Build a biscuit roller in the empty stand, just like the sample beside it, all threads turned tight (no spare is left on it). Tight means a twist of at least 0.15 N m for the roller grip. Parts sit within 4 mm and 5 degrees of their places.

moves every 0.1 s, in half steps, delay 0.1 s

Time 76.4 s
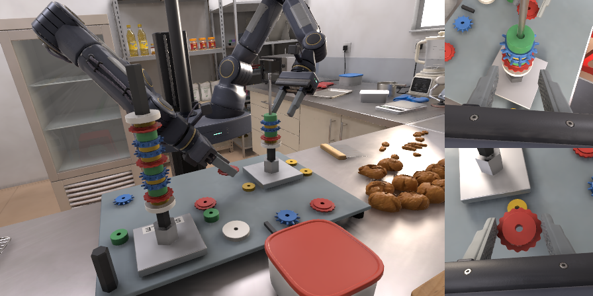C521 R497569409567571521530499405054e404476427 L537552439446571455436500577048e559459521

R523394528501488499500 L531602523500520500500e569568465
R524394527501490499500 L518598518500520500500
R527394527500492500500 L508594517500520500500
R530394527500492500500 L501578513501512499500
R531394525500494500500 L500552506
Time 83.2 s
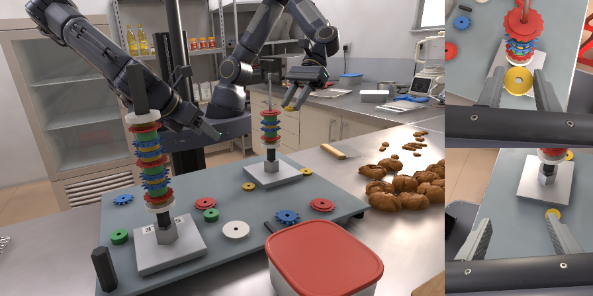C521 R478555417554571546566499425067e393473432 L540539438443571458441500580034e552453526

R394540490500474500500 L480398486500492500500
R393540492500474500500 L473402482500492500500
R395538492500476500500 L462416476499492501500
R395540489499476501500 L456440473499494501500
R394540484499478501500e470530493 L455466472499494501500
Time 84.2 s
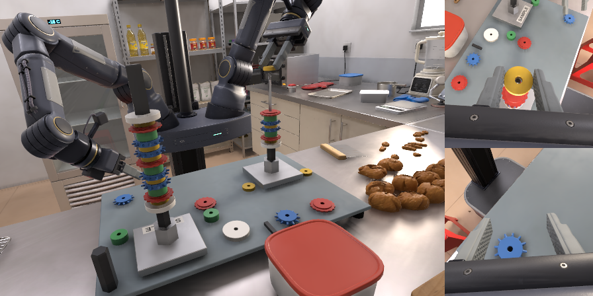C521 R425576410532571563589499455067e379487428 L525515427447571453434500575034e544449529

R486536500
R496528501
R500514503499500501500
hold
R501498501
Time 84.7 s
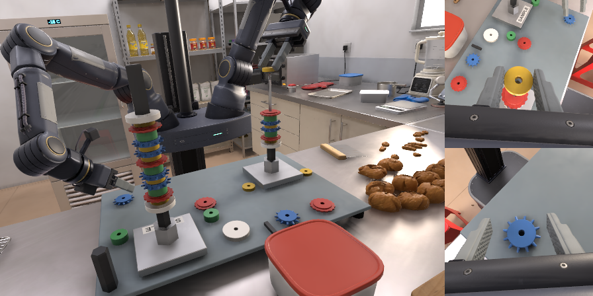C521 R421582409530570564591500458067e379490426 L524515427447571453434500575034e544449529

hold
L500500503
hold
R503498503
hold
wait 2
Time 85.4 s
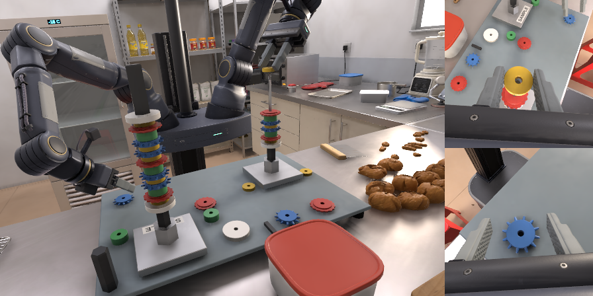C521 R422582409530571564591500458067e379490426 L525515427447571453434500575034e544449529

hold
L499500501
L499502501
L499506501
L500506503
L500508503
L500508503
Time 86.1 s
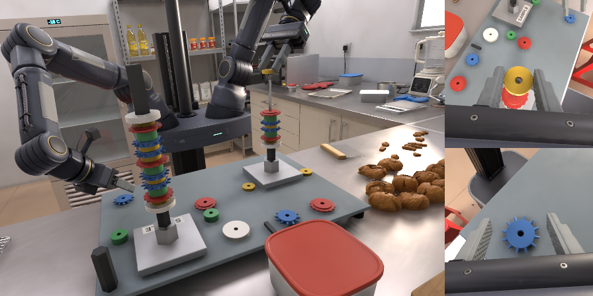C521 R422582409530571564591500458067e379490426 L524516427447571453434500575034e545449528

L501510501
L501508501
hold
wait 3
L500498503
L501498504
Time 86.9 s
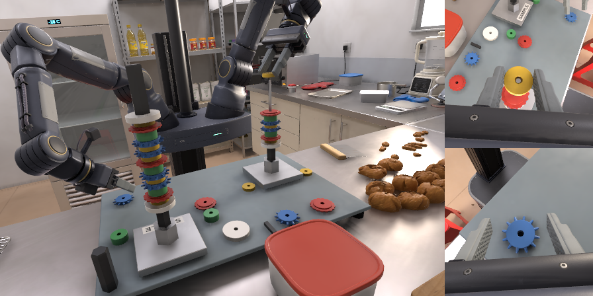C521 R422582409530571564591500458067e379490426 L524518427447571453434500575034e545450528

hold
hold
hold
R501506501 L500512503
R501514501500502500500 L500530503
R500522503 L500552503
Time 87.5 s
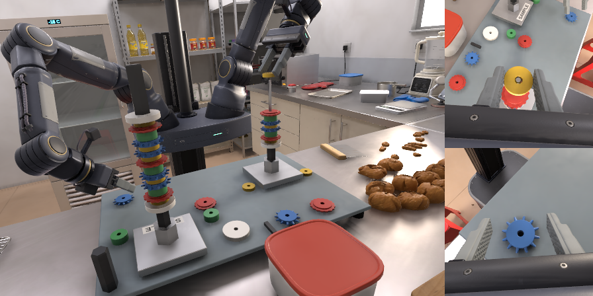C521 R422583409530571564590500457067e379491426 L524520427447571453434500575034e546450527

R500524503 L501570504e528516477
R501522501 L501572501
R501518501 L500568503
R499512501 L499554504
R499508501 L500536503
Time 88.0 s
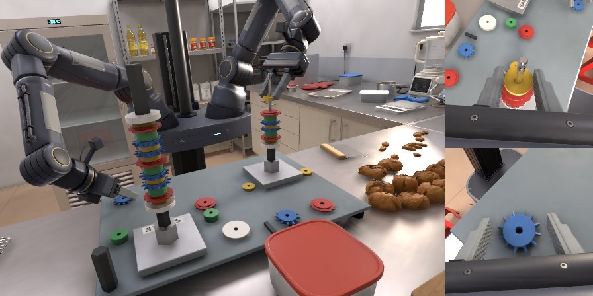C521 R422589409531571564590500457067e379495424 L524537427447570453434500575034e552454521

L500518503
L500506503
L500500503
R500498503500500500463 L500498503500500500513
hold
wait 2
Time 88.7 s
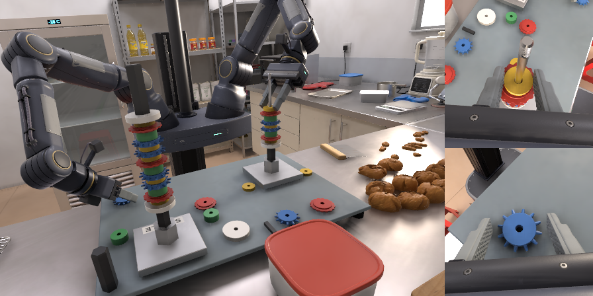C521 R422590409531571564590500457067e379495424 L524541427447571453434500575034e553455520

hold
hold
hold
L501500501
R501496501 L504500504
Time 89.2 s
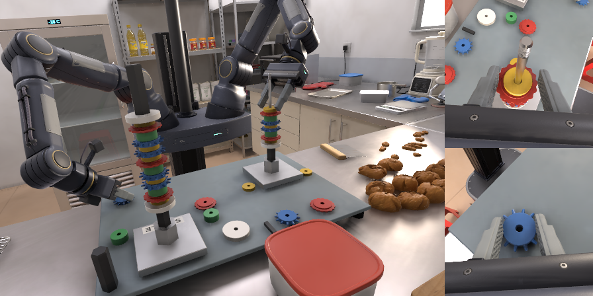C521 R422590409531571564590500457039e379495424 L524541427447571453434500575047e553455520

R501480501 L514498514
R503462503 L527494527
R508446506 L545496540500502500500
R518440510 L558504544500506500503
R542432517500502500500e506458520 L564530524500514500500
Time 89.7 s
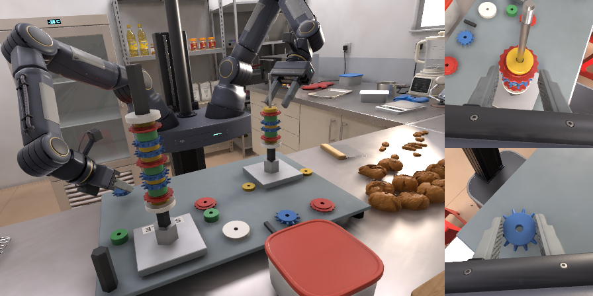C521 R424580410531571564590500457039e380488427 L533541434446571454435500576047e553454525

R564426524500506500500 L561558501500520500500
R575424527500508500500 L551580480500522500500
R578424527501508499500 L540588469500520500500
R581424524501510499500 L531594469500520500500
R581428518500510500500 L525594475499522499500e551584438
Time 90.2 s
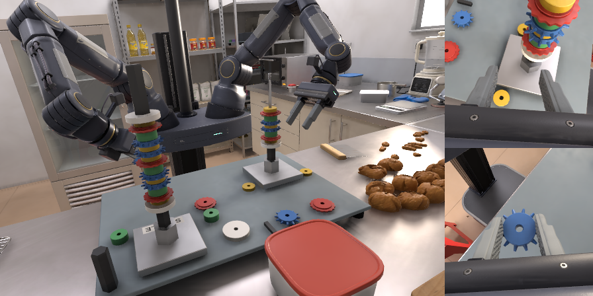C521 R441563416534571562588500452039e383478432 L545559430439570464449499586050e566466513

R583426516500512500500 L520594483499524499500e544584442
R582426514501512499500 L516590490500522500500e534580449
R582428511501512499500 L507570496
R583430510500514500500 L503550500
R583428510499514499500 L500522503500500497500
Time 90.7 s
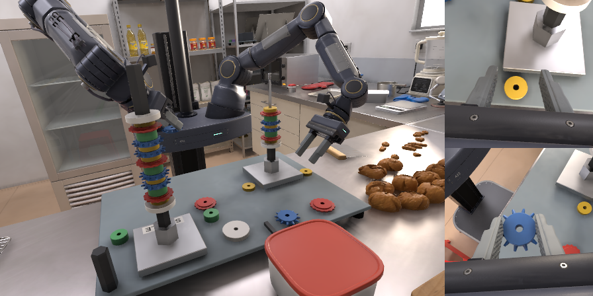C521 R463544419540571558582501443039e390469437 L549581426433570474463499593050e576486499

R585428508499514499500 L500506503
R585430508501514499500
R585432508501516499500e530492501
R585434508499516499500e531492500
R586434510499516499500
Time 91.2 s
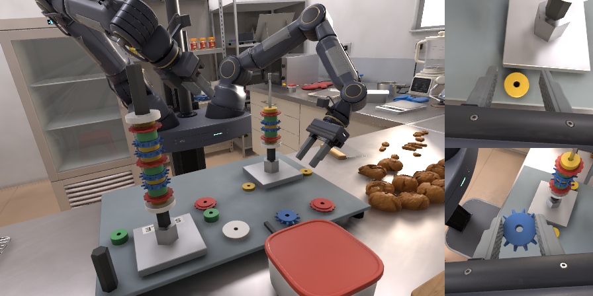C521 R486525421548571552573500432039e399464439 L550583427434571474464500593050e576488498

R592438513500518500500
R596444514500520500500
R598458521500522500500
R598474524500522497500
R586490524500520497500
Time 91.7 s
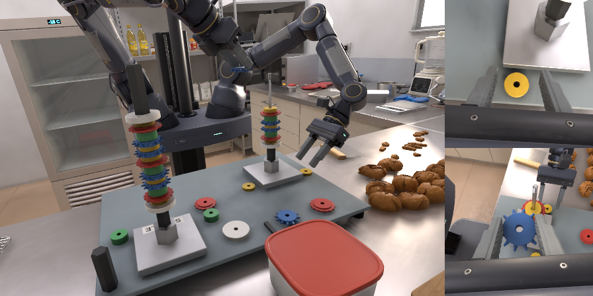C521 R512512425556571543560501420039e411461440 L550583427434571474464500593050e576488498

R571504523499516499500
R552516518500510500500
R534520514
R516514507
hold
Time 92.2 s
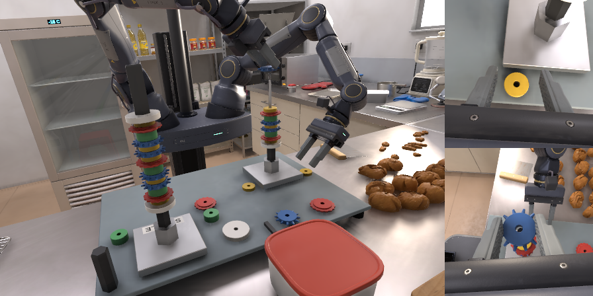C521 R527514429560571537552501415039e421461440 L550583427434571474464500593050e576488498

hold
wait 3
L497498500
R494498500
hold
L497500500
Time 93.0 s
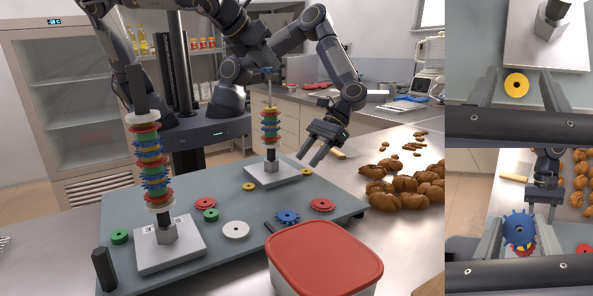C521 R527514429560571537552500415039e421461440 L550583426434571474464500593050e576488498

hold
hold
R499500501
R500502503
R500502503
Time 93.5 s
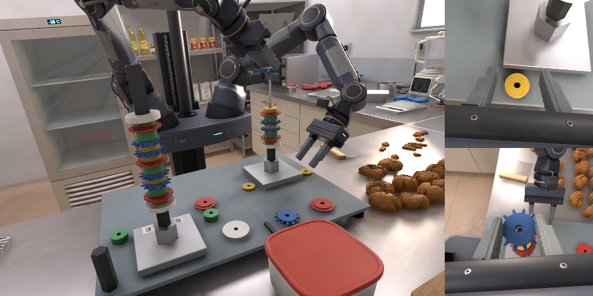C521 R527515429560571537552500415039e421461440 L549583426434571474464500593050e576488498

R497504503
R496506501
R497506500
R499508501
R499510501
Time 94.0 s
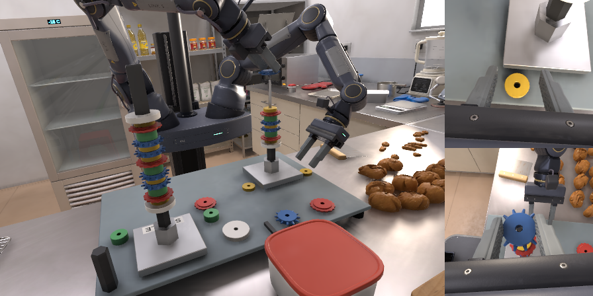C521 R527516429560571537552500415039e421461440 L549583426434571474464500593050e576488498

R497508503
hold
hold
hold
R497510500e499508490 L497504503
R497526500e500512486 L497512503
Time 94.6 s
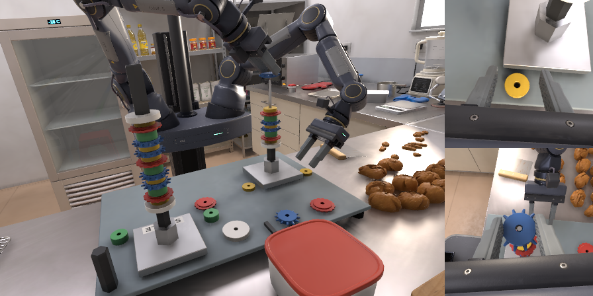C521 R527518429560571537552500415039e421462439 L549583426434571474464500593050e576488498

R499546501e503516483 L499520501
R496564501499500501500e506520483 L499524499
R499576501e508524477 L499524499
R497562503 L497518503
R497546503 L497510503
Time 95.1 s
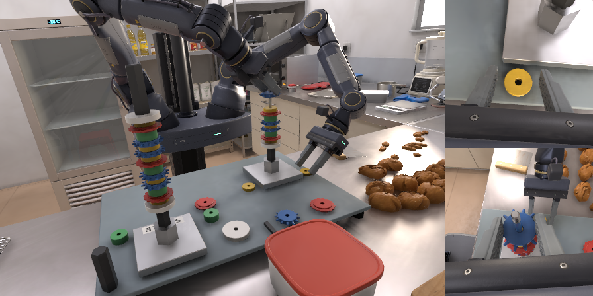C521 R528532429560571537552500415038e422466435 L549589426434571474464500593050e578492497

R496534501 L497508503
R497514500
hold
R499498501
R497498503500500500530 L499498501500500500475
hold
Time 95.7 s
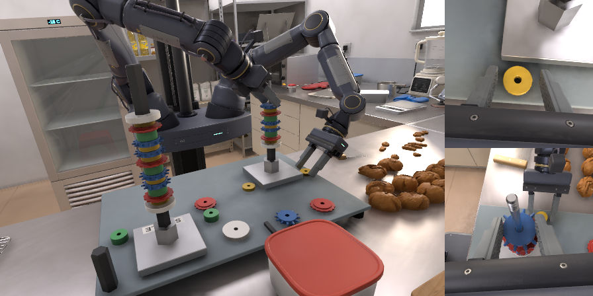C521 R527538429560571537552500415038e423468432 L549590426434571474464500593050e578493496

hold
L497498500
hold
hold
R496498499 L499496501
R482496490 L499480501
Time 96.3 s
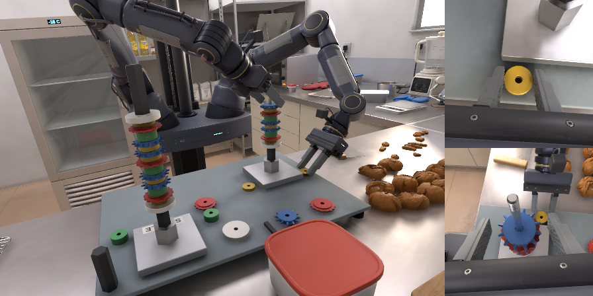C521 R527538429560571537552500415068e423468433 L549590426434571474464500593035e578493496

R463494480 L499460501
R443496463500506500500 L494434500500498500500
R434500448500514500500 L493412499500494500500
R439508439500524500500 L492400494500492500500
R450518434500532500500 L489396494500490500500
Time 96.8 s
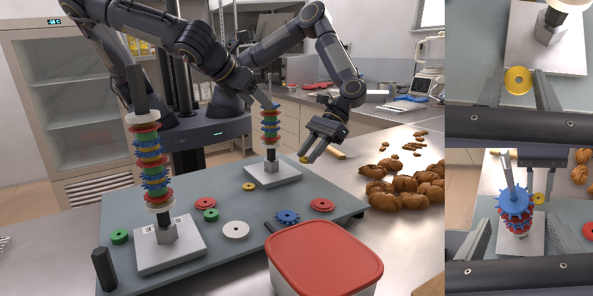C521 R516538420563571533546500411068e412466434 L549575426435571472461500592035e573480501

R467528431500536500500 L487396496499490501500
R486534429500538500500 L486398497499488501500
R508542426500538500500 L484398499500490500500e467448538
R525548424499538499500 L482398501500490500500
R538554422497538500500 L479398504500490500500
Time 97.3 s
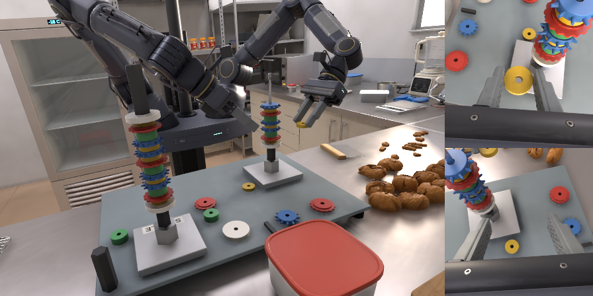C521 R512547401570571511515500401068e413469431 L545548425438571466452500588035e564465511

R547558422499538501500 L475398508500490500500
R547560428500538500500 L470400510500490500500
R541564436499540499500 L467402510499490501500
R531564449497540500500 L460410509500486500500
R524568459499538501500 L452420509500482500500
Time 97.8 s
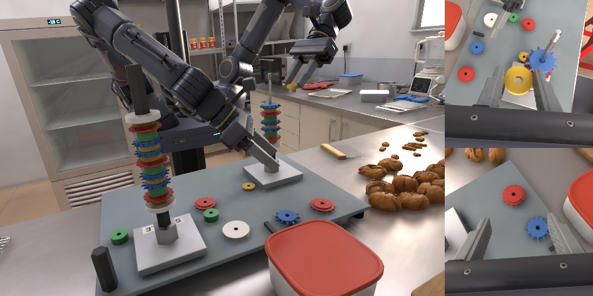C521 R522562383570571488483500401068e426477426 L539524426442571461444500583035e554455520

R518566467500534500500 L449450506500482500500
R513566476499530499500 L451478504499486501500
R507558487499520499500 L456500501
R501544496 L466514503500498500500
R500526500 L477512503
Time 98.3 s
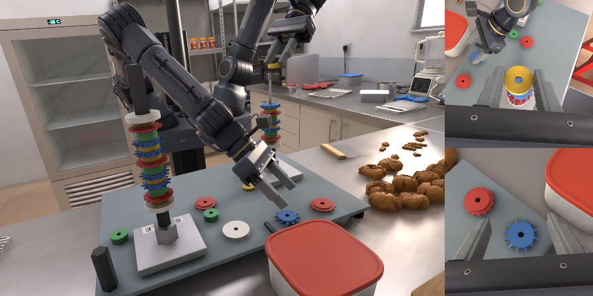C521 R526579374564571469457500410068e439485424 L527513427447571453434500575035e545449529

hold
hold
hold
hold
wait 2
R500498503
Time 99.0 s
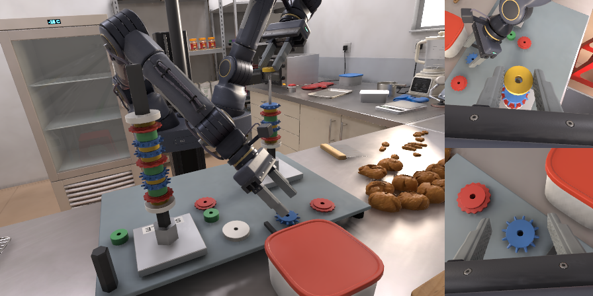C521 R527583374564571469456500410068e440488423 L525515428447571453434500575035e545449529

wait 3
L499500501
hold
L497502500
L497504500
L499506501
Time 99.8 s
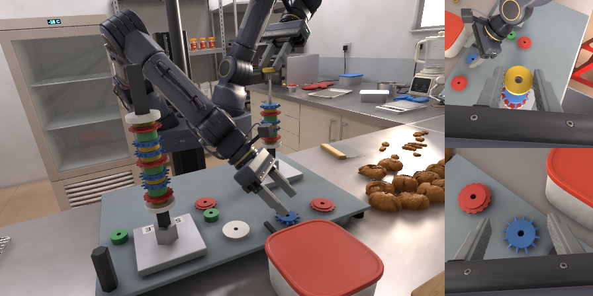C521 R527583374564571469456500410068e440488423 L525515427447571453434500575035e545449529

L499508501
L497508503
L497510503
L499508501
hold
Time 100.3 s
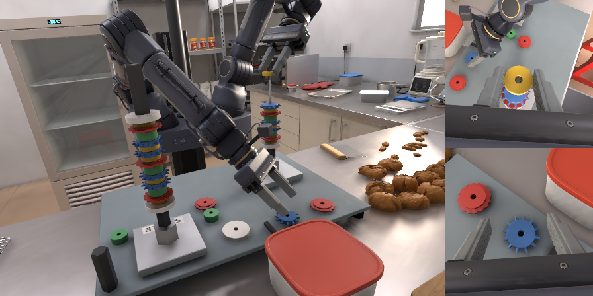C521 R527583374564571469456500410068e440488423 L525518427447571453434500575035e545449528

hold
hold
R499508501 L497516503
R497520500 L499536501
R497528500 L499558501
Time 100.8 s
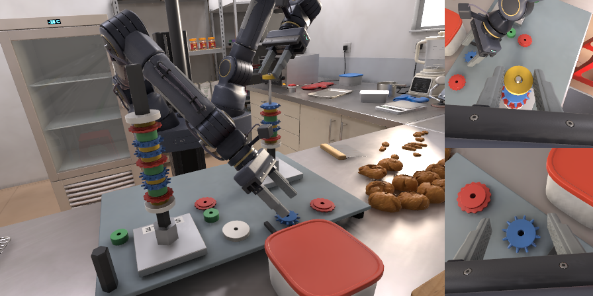C521 R527584374564571469456500410068e440489423 L524520427447571453434500575035e546450528

R499528501 L500584506
R500524500 L499576499
R499514501 L499546501
L499522504
hold
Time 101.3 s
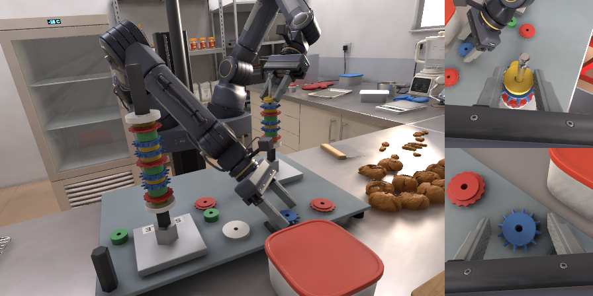C521 R527590374564571469456500410068e440494420 L525536427447571453434500575035e551453522

R499498501
R499500501500502500462 L497498500500500500513
hold
R499498501
hold
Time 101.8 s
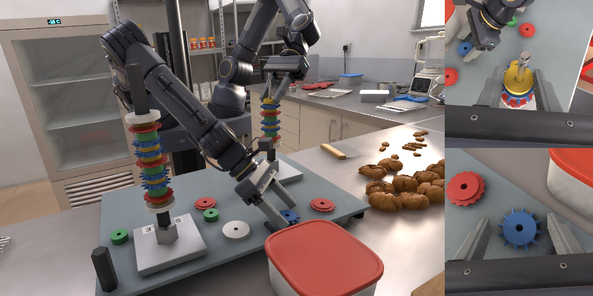C521 R527590374563571468455500411064e440494420 L525536427447571453434500575035e551453521

hold
hold
hold
hold
hold
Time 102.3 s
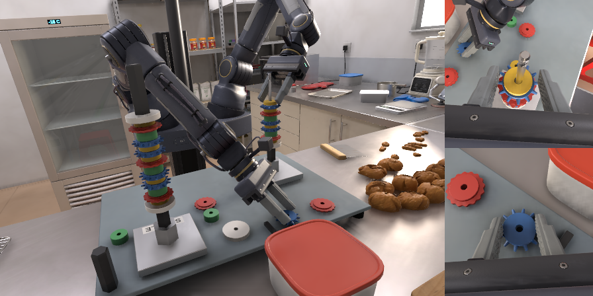C521 R527590374563571468455500411039e440494420 L525536427447571453434500575048e551453521

hold
R499496501 L500498506
R499480501 L511496514
R500458503500498500500 L525494525
R499430507500492500500 L547492541
R499410513500484500500e476446521 L566494549
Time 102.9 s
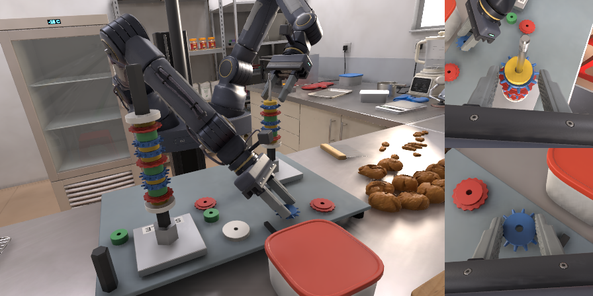C521 R527582375564571470457500409039e439488423 L530535432447571453434500575048e550452525

R497398520500474500500e465450518 L582500542
R496394524500468500500e458456517 L591508531
R497392528500466500500e459460516 L592512527
R497398534500464500500e465466516 L583510524
R496396541500464500500e469466517 L566508518
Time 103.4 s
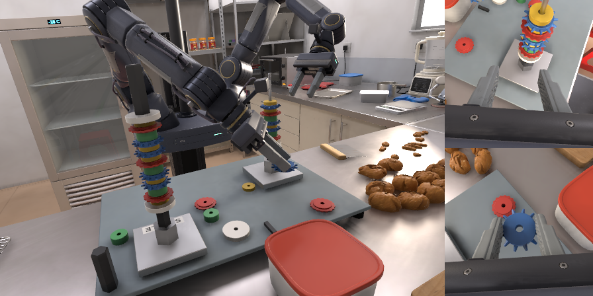C521 R527558380569571486480500402039e431477427 L551537440447571453434500575048e552454528

R494398545500466500500 L544506513
R494402554501468499500 L521502507
R496408558501468499500
R494408562500468500500
R494410568500468500500
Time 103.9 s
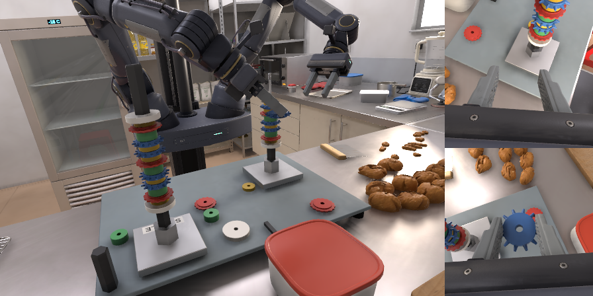C521 R526532394570571507511500401039e424468433 L560538442447571453434500575048e556455527

R496412572500468500500
R497418576501468499500
R497434579501468499500
R500450582500468500500
R504480581500470500500
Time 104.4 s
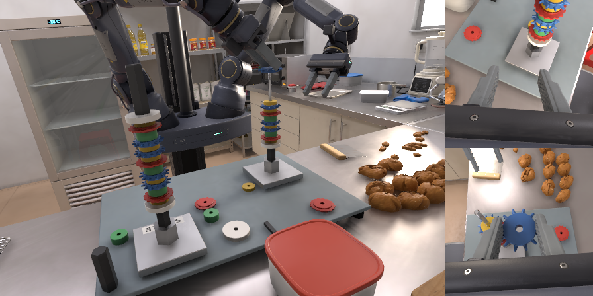C521 R525512413565571527539500408039e421461439 L560538442447571453434500575048e556455527

R509506576500474500500
R507522561
R504522544
R500514523500500500500
hold
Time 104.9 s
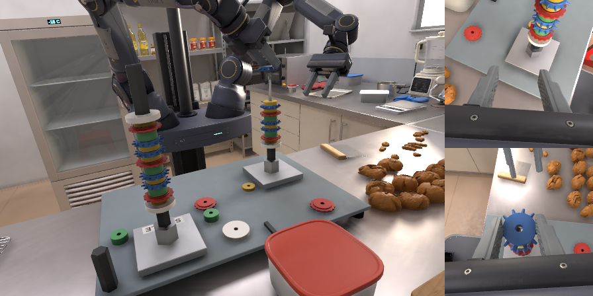C521 R527514429560571537552500415039e422460442 L560538442447571453434500575048e556455527

hold
hold
hold
R499500501
R500500503
R500504503
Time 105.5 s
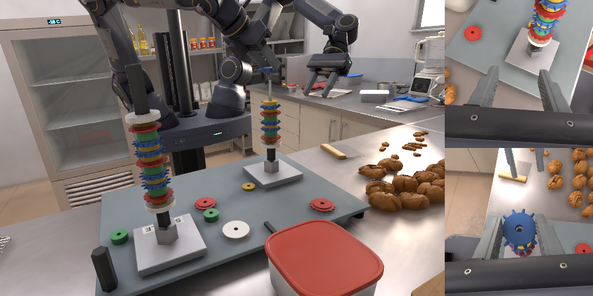C521 R527515429560571537552500415039e422460442 L560538442447571453434500575048e556455527

R499504501
R496506501
R496508501
R497508503
R499508501
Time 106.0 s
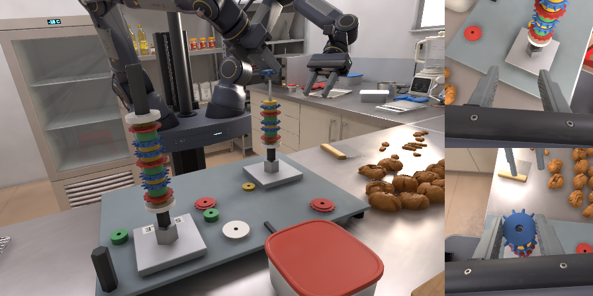C521 R528516429560571537552500415039e422460441 L560538442447571453434500575048e556455527

hold
R497502500
hold
hold
R497512503e497510489
R497530503e499514484
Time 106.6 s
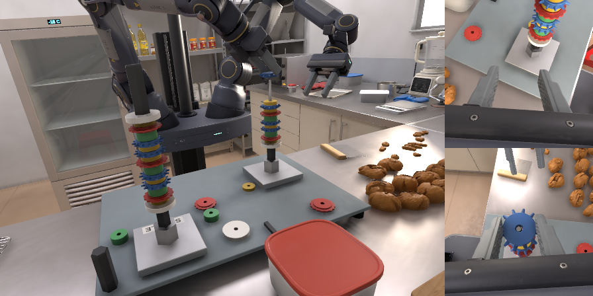C521 R528518429560571537552500415039e423460441 L560538442447571453434500575048e556455527

R497552500
R494572500
R493590499
R501502496500500500510
hold
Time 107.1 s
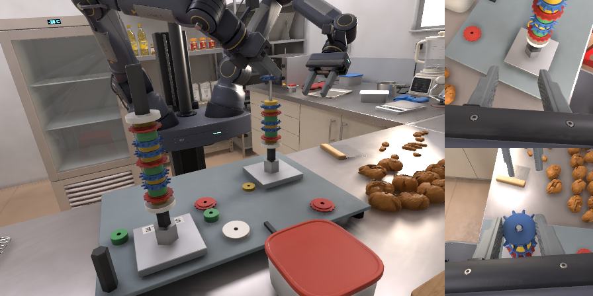C521 R528520430565566537552497414039e421463438 L559537443447571453434500575048e556455527

hold
hold
R494494506
R496496501500500500490
hold
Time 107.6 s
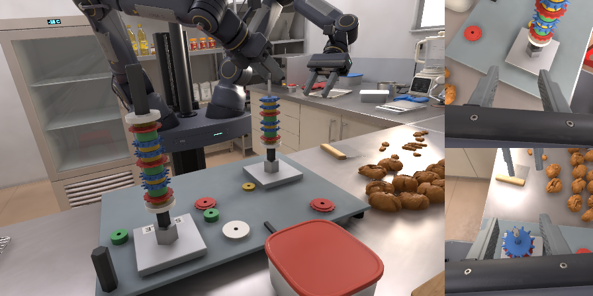C521 R529520429564567537552498415049e421462439 L560538442447571453434500575048e556456527

R499500501
hold
R497498503500500500511
hold
hold
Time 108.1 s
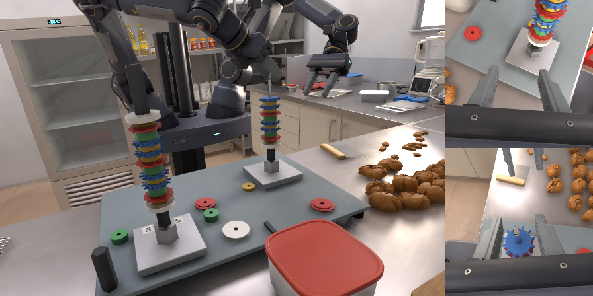C521 R529520429564567537552498415039e421462438 L560538442447571453434500575048e556456527

hold
R497500500499500499518
hold
hold
R497498503
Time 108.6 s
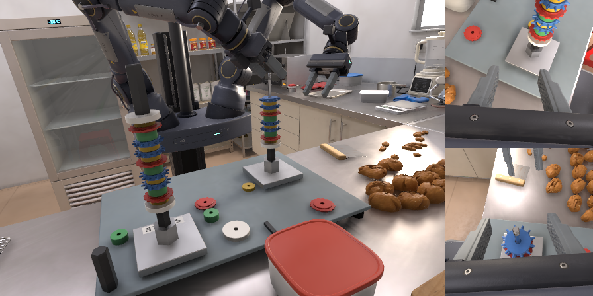C521 R529520429564567537552497415068e421462438 L560538442447571453434500575048e556456527

hold
R486496494
R469496483
R445498470500502500500
R428500462501506501482
R418512455501512501500
